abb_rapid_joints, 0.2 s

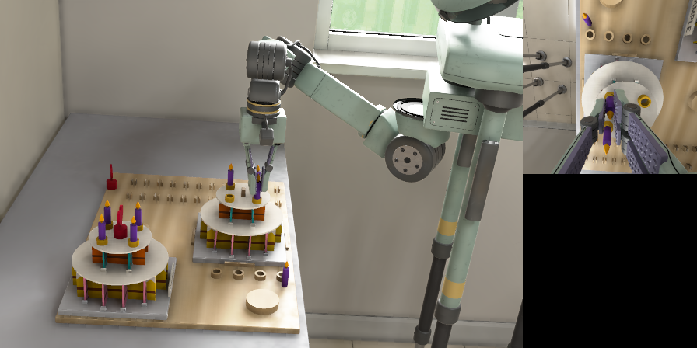R joints 19 112 -67 108 -61 104 -9, 533 270 965, -1 -1 -100, 96 28 -1, 10. Torso joints 545. Camera 336 1499 1570, 14 -89 -43, -98 -19 7
MoveAbsJ [19.0,112.0,-66.9,108.2,-60.6,103.5,-9.2], vmax, fine, tool0;
g_MoveTo 10.2;
Set_torso [545.5];

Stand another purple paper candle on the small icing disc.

MoveAbsJ [19.1,111.6,-67.4,108.8,-61.1,103.1,-9.1], vmax, fine, tool0;
g_MoveTo 9.1;
